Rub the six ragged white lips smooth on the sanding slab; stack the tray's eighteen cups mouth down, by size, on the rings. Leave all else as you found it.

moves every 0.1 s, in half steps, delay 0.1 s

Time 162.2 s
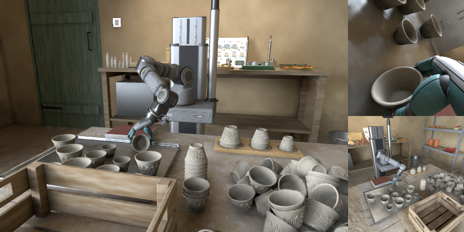C515 R469586476499598518400500495054t513506605i518574605m503571605e467513540

R498500513409500495500e436478598
R500502513402500494500t500498500e441494596
R502504514402500494500e448512588
R505508513405498493500
R505508509417498492500
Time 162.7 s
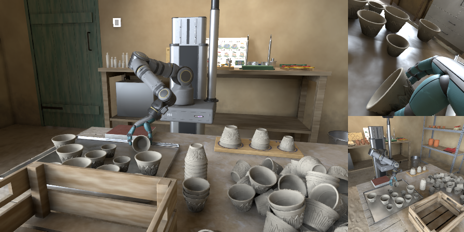C515 R468586477501591459400499495065t513500605i518578605m503578605e455510558

R505506507431498495500
R504504504455500496500
R502502501476500499500
R500500500
hold
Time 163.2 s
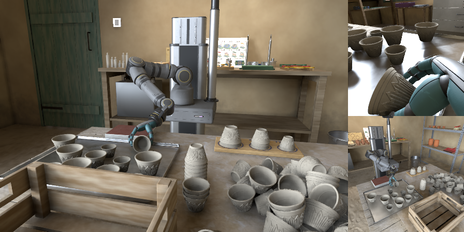C515 R469587477504565424400500495065t513500605i518578605m503578605e450516566

hold
hold
Rt500505500i500494500m500495500
hold
Ri500494500m500495500
Rt500504500i500495500m500495500
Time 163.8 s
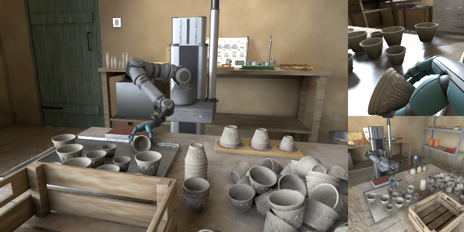C515 R469586477504564424400500495058t513503605i518574605m503574605e450517566

Rt500504500i500494500m500495500
Rt500501500m500495500
Rt500499500i499500500m500495500
Ri500501500m500495500
Rm500495500
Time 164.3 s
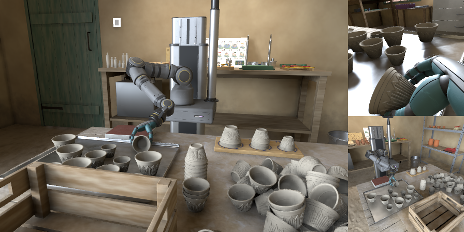C515 R469586477504564424400500495052t513504605i518570605m504567605e450517566

Rt500503500i500498500m500499500
Rt500509500i500495500m500499499
Rt501514500i500491500m500497499
R510488498503496499500t501515499i500491499m500495498
R525466499511488501500t501515499i500490499m500494499
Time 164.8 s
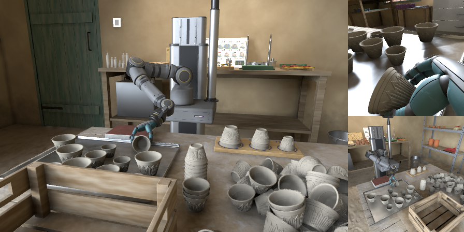C515 R469586477504564424400500495049t513506605i518569605m503566605e450517566

R553444497522474504500e513442506
R582432496539458508500e524420501
R612430495549442513500e538408492
R630432495556432518500e551406478
R639436495556428526500e560416465
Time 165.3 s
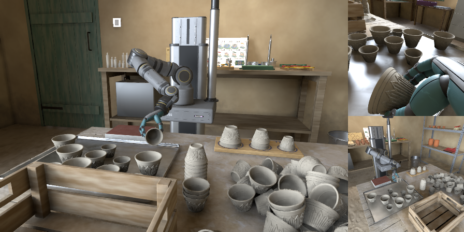C515 R483576477516579441404499471048t513506605i518568605m503565605e453505566

R643440495554426531500e563430453
R646446494551426536500e569446441
R648450495549426542500e575458430
R649456496544426546500e583470423
R648458497540426551500e591478420
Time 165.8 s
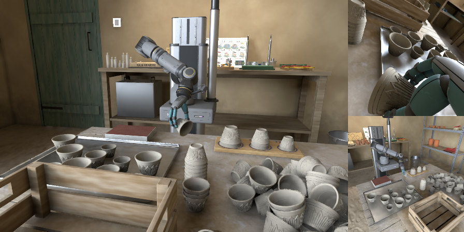C515 R511566477513598483431497428048t513506605i518568605m503565605e466492556

R650464498533426554500e602486421
R651468501527426558500e611494423
R651472501520424559500e619500430
R652476504515424561500e624504439
R651480505507424562500e629510447
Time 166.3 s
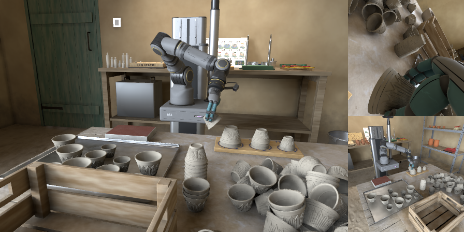C515 R540559478477597502477496403048t513506605i518568605m503565605e487489540

R652484508500424563500e632514458
R651490510493424564500e631520469
R650496512487424563500
R646504512482426560500
R639514513477428556500
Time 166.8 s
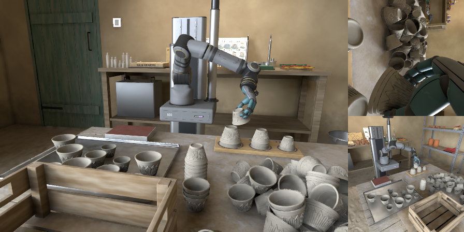C515 R569556478442578478531497405048t513506605i518568605m503565605e512492532

R619526512475438546500
R591540509479450534500
R557542506485468522500
R530530503492482512500
hold
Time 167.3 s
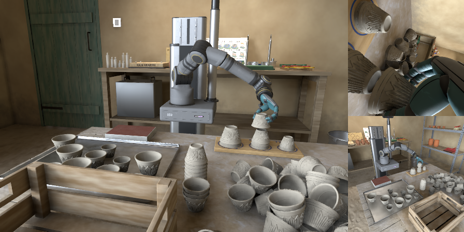C515 R589562479436555446563498423048t513506605i518568605m503565605e531497532

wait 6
R497498501
hold
hold
R498498499
hold
hold
R498518499e502516492
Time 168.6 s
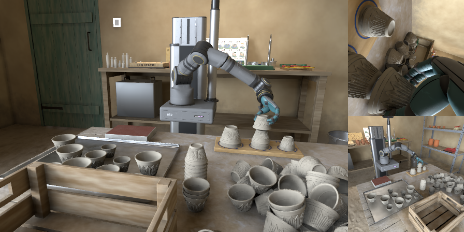C515 R590563479437554445565498424048t513506605i518568605m503565605e532498532

R499538502
R499554502
R499556502
R500546500
R500536500
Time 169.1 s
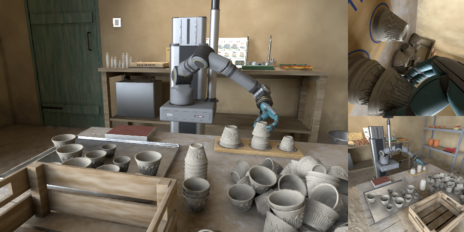C515 R590571479437554445565498424048t513506605i518568605m503565605e534503530

R498520499501500498500
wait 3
Rt500507500i499495500m500497500
Rt501500500i500499500m500499500
Rt500499500i500501500m500501500
R497494501500502500500t500499500i500502500m500502500
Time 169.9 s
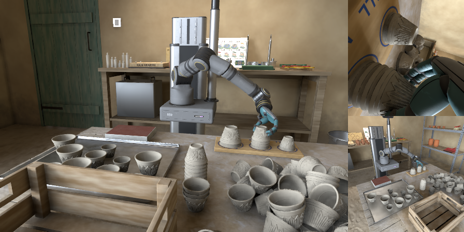C515 R590574479437555445565498424050t512505604i518569605m503566606e535505530

R493474505504508497500t500498500i500502500m500503500
R485452508507516490500t500497500i500503500m500503500
R457432506513534478500t501494500i500508500m500511500e457464501
R426422501519550467500t501496500i500507500
R395424495520564459500t501499500
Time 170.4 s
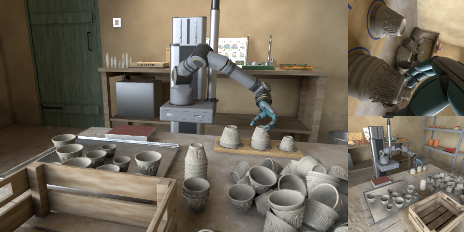C515 R587568481435561455556497417062t512500605i518576606m503574606e533502530

R380428490519570452500
R370438487516574450500
R365444485510576447500e387462518
R360450485504576446500e385468526
R358454486501576445500e382470536
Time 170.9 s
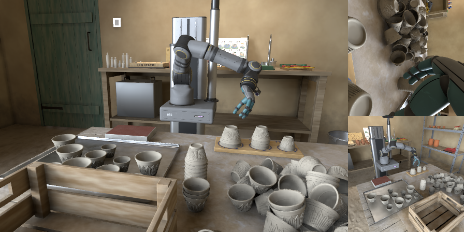C515 R563555480448585492509497400066t513500605i518578605m503578606e513492532

R357462487493576445500e384472545
R356470489488576447500e388476554
R356480489483576449500e395482560
R355488491477576451500e400486567
R357496492472576453500e407492570
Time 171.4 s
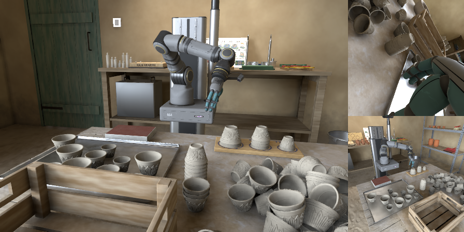C515 R538549478480598505462497408066t513500605i518578605m503578606e490487541

R356504494466576456500e415496572
R358514495461576461500
R360522495458576464500
R361532496455576469500
R363538497452576474500e457512546
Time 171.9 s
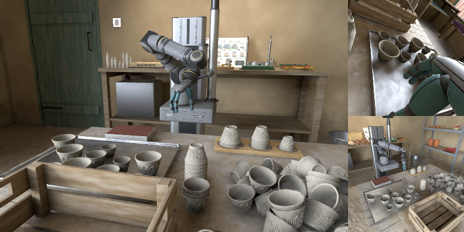C515 R508551475511598481417498445066t513500605i518578605m503578606e473486555

R368548497450576480500e463518529
R370554496447574485500e469526514
R372560497446574491500e474532494
R375564496446574496500e478544478
R376566494445574502500e479558461
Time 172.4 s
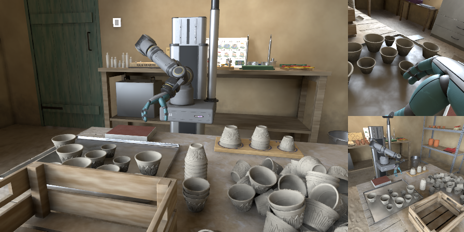C515 R481561473503583444400499494066t513500605i518578605m503578606e465489561

R378568493445572508500e483572449
R381568493448570515500
R387566493452566516500
R403560492460558518500
R425550494470546516500
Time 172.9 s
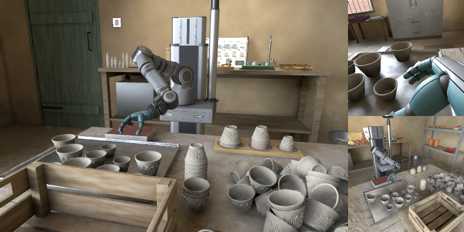C515 R456573471466558426409500542066t513500605i518578605m503578606e462503551

R453534497481530511500
R476518499490516506500
hold
R498500499
hold
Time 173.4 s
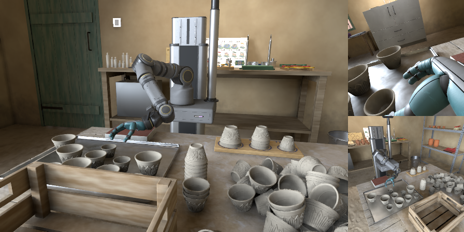C515 R448579470450547427418500557066t513500605i518578605m503578606e463512545

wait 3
R502500501
hold
hold
R492518485t500502500i500499500
R480534468t500505500i500497500m500499499
R472544457t500502500i500498500m500498500
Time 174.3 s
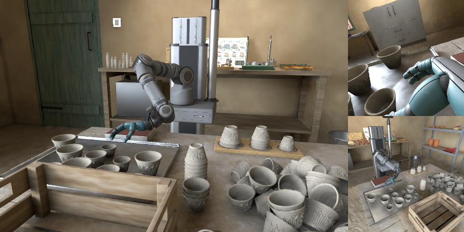C515 R447580469450547427418500557064t513501605i518578605m503578606e463513545

R468542455t500502500m500499500
R471534459t500508500i500495500m500497500
R475526465t500501500i500499500m500499500
R484516479t500506500i500496500m500497500
R492508489t500497500i500501500m500499500
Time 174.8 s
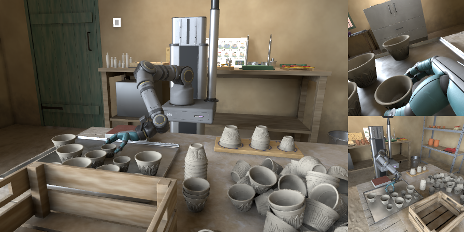C515 R442587461450547427418500557055t513507605i518574605m503576605e466520540

hold
hold
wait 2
Rt500504500i500496500m500495500
hold
Rt500504500i500496500m500495500
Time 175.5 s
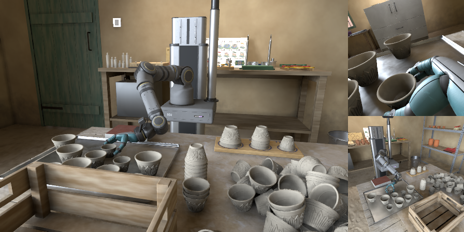C515 R441588460450547427418500557054t513506605i518572605m503572605e466522539

Rt500504500i500496500m500495500
Rt500504500i500495500m500495500
Rt500504500i500495500m500495500
Rt500504500i500498500m500495500
Rt500499500i500501500m500495500
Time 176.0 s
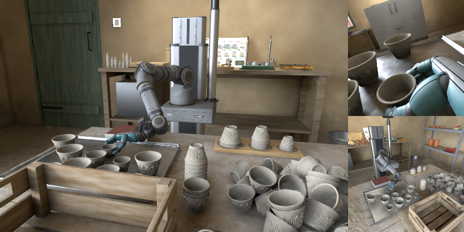C515 R441588460450547427418500557043t513511605i518567606m503565605e466522539

Rm500497500
Rt500505499i500496499m500499499
Rt500512499i500492499m500498499
Rt501516498i500490499m500497499
R506490501506498496500m500496499e494492508
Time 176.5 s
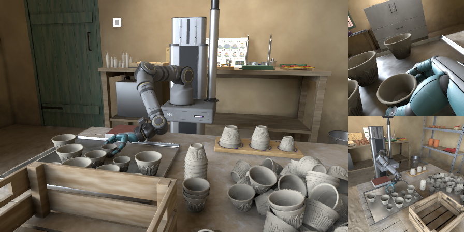C515 R441588460450547427418500557040t513512604i518566605m503563605e466522539

R517474506513494491500t501514498i499490499m500494499e488478514
R536464513529490481500
R555464520547484472500
R573474525562478464500t501514498
R584482528573474460500
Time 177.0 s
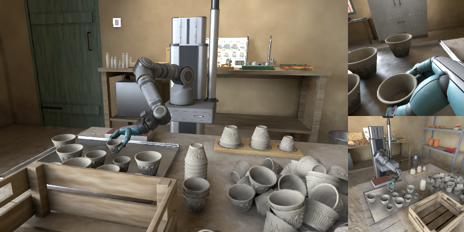C515 R447584462460564434415499552039t513512604i517565605m503562605e465516542

R591490527578472458500
R591492527582472460500e518486486
R592496525583472463500e525504472
R592498525583472467500e536516460
R585504522579474472500e544524452
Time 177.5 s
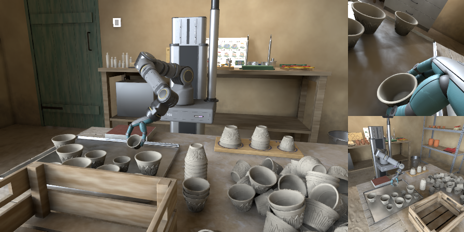C515 R464583469487594469407499537039t513512604i517565605m503562605e467510542

R575510519570478476500
R559516516555482483500
R541522511538488490500
R523520507522492495500
hold
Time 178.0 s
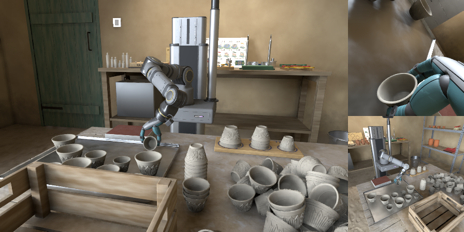C515 R480586474504599516402500522039t513512604i517565605m503562605e475515533

R504506502
hold
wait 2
Rt501511499i500493499m500496499
Rt500504500i500498500m500499500
Rt500499500i500501500m500501500
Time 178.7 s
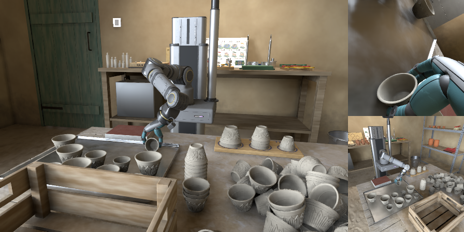C515 R481587475504598518402500521039t513512604i517565605m503562605e476517532

R498498499497500501500t500499500i500501500
R499498502483500503500t500499500i500502500m500502500
R500498504465500507500t500498500i500502500m500503500
R501498507445500513500t500495500i500506500m500507500
R504498511428500516500t500494500i500506500m500509500e453462550
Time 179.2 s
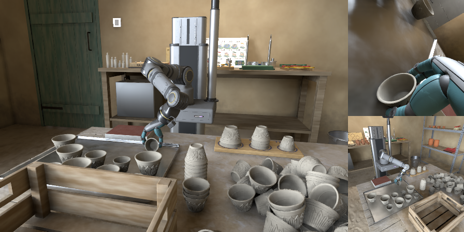C515 R480587474502599511402500521044t513510605i517568605m503565606e475515534

R505500512416500517500t500497500i500504500e454466553
R505502513411500518500e465474543
R507506512411500518500e476484531
R507508512413500517500m501500500e486498515
R506508510424500514500e492512503
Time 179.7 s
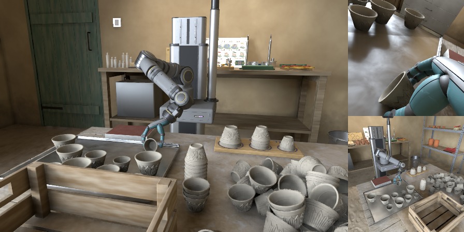C515 R480587475490590457402499521056t513505605i518573606m503574606e467508543

R505506507437500511500
R505504503457500506500
hold
hold
R500500500497500501500
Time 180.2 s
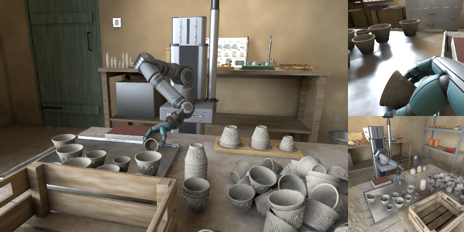C515 R481588475484565426402501521056t513505605i518573606m504573606e466511543

hold
hold
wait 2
R497500501
hold
R496500500
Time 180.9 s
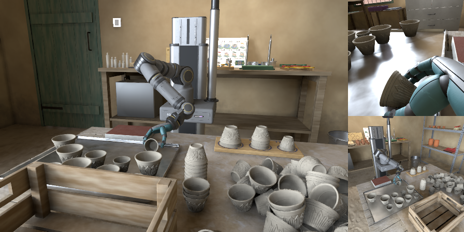C515 R481588475484564425402500521056t513505605i518573606m504573606e466511542

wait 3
R500500500
hold
Rt500504500i500496500m500495500
hold
Rt500504500i500496500m500495500
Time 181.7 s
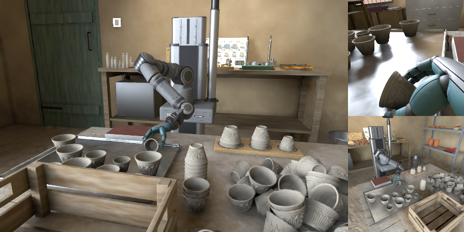C515 R481588475484564425402500521055t513505605i518573606m504573606e466511543

Rt500504500i500495500m500494500
Rt500504500m500494500
Rt500504500i500495500m500494500
Rt500499500i500499500m500494500
Rm500494500
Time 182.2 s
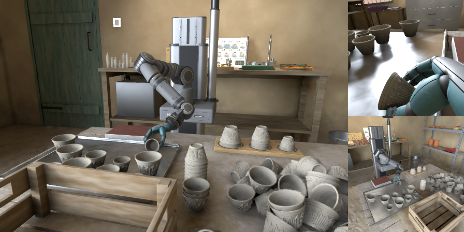C515 R481588475484564425402500521042t513511605i518567606m504564606e466511543

Rt500505499i500497499m500499499
Rt501513499i500494499m500499499
Rt501517498i500492499m500498499
Rt501515498i500492499m500496498
R507488499504496500500t501515498i500490499m500494498
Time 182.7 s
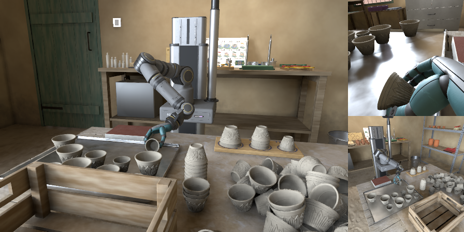C515 R481588475484564425402500521040t513511604i518565605m504562606e466511543

R522470500510488498500i500489499
R547450501521472499500
R574438499532456498500
R600434496544440502500e514432527
R616436495550432502500e518438522
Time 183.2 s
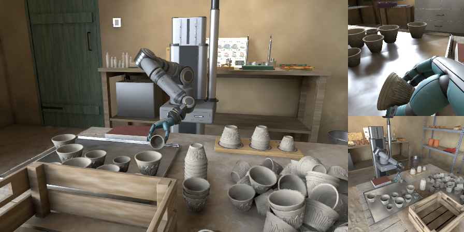C515 R487582475493571430400500509039t513512605i518565606m504561605e466504545

R626440493552426508500e526450511
R631444493552424512500e535458497
R633448492551424519500e545470482
R635452493548424524500e553480470
R637454494546424529500e562488459
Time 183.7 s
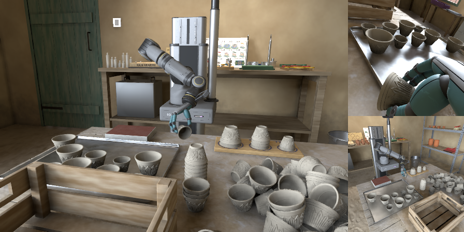C515 R512571475515591461408499461039t513512605i518565606m504561605e472494546

R637458494544422533500e573494451
R639462495540422537500e585500446
R641466494535422542500e595506444
R642468497531424546500e607512446
R642472497525424548500
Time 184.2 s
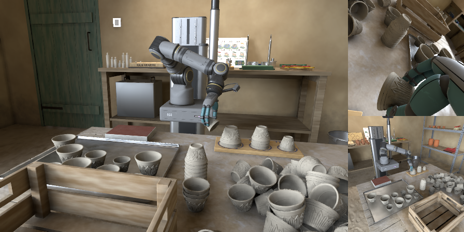C515 R540563475503600496441499419039t513512605i518565606m504561605e487493537

R642476501519424552500
R642480501514422554500
R643482504507422555500
R643486504502422555500
R642490505496422554500
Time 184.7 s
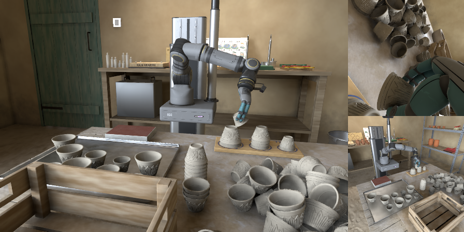C515 R567558475467594502491499400039t513512605i518565606m504561605e512496529

R641494507491422554500e616534508
R639502508483422552500
R638512510478424549500
R632528509473426545500
R621548508472430542500
